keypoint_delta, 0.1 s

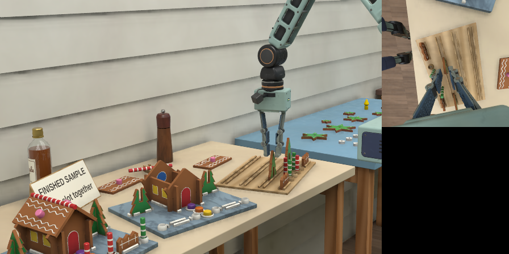R 230 453 1710, 0 100 0, -91 0 42, 22. Base. Camera 549, -1 22 98, 100 3 0

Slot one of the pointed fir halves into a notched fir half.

R500500500486500506514500494 B500500500
